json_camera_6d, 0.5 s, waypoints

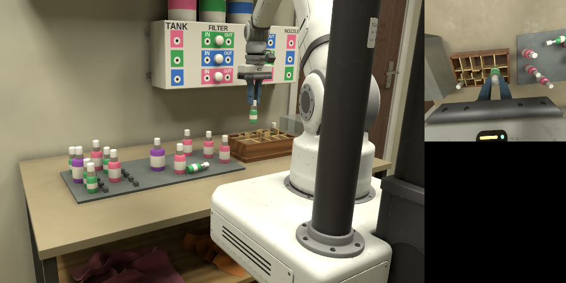R 141 -139 1213, -1 97 26, -86 12 -49, 17. Base. Camera 382, 2 -96 -26
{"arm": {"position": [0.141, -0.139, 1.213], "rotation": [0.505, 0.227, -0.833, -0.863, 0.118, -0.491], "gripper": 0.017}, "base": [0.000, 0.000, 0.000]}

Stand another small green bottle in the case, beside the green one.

{"arm": {"position": [0.251, -0.151, 1.313], "rotation": [0.505, 0.227, -0.833, -0.863, 0.119, -0.491], "gripper": 0.000}, "base": [0.000, 0.000, 0.000]}
